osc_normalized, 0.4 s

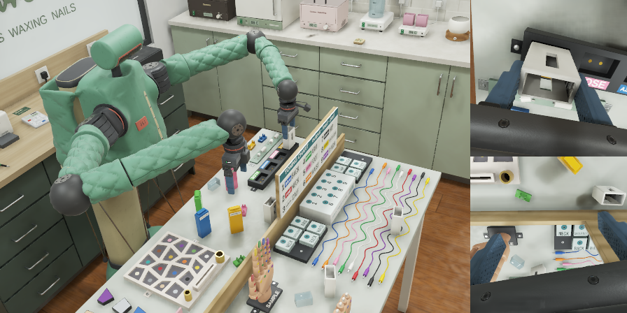R 705 -380 299, 0 0 -100, 0 100 0, 110. L 716 223 103, 1 0 -100, -21 -98 0, 57. Base. Camera 1188 -1517 1246, -32 76 -57, 94 33 -9

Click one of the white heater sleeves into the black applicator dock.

[-0.002, 0.001, 0.002, 0.000, 0.000, 0.000, -1.00, 0.002, -0.001, -0.131, 0.000, 0.000, 0.000, 0.14, 0.000, 0.000, 0.000]
